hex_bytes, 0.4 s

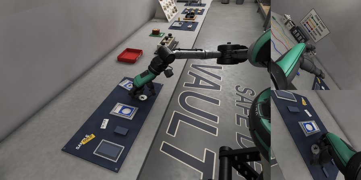R 9 512 630, 0 100 -1, -99 0 -15, 27, tips 16 18 106, 16 76 107, 6 44 74, -10 41 66, -21 39 60. L -87 237 3, -37 1 93, 93 -3 37, 96, tips 15 12 123, 21 -106 124, 4 -106 125, -13 -107 122, -28 -104 102. Base. Camera 523, -3 59 80, 100 5 0

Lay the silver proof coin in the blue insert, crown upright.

7FF806815800800800B80800800800800800800800800800800800800800800800800800800800800800000800800800800800800800800800800800800800800800800800800
